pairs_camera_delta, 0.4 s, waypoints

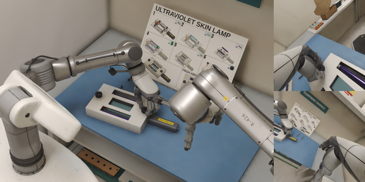R 166 110 1252, -2 72 70, 60 -55 58, 104, tips 9 -10 133, 25 112 135, 7 113 135, -11 113 131. L 31 66 1714, -2 72 70, -70 -51 50, 22, tips 15 -31 134, 25 -70 135, 5 -69 134, -11 -46 60. Base. Camera 1315, 2 -72 -70

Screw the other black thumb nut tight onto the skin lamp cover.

R: position x=-2 y=+0 z=-1 rotation rx=+0.1 ry=+0.0 rz=-0.1 | L: position x=-3 y=+1 z=+0 rotation rx=+1.2 ry=-29.9 rz=-28.7 grip=+6 thumb thumb_x=+0 thumb_y=+3 thumb_z=-1 index index_x=+0 index_y=-4 index_z=+0 middle middle_x=+0 middle_y=-3 middle_z=+0 ring ring_x=+0 ring_y=+0 ring_z=+0 | base forward=+0 left=+0 turn_left=+0.0
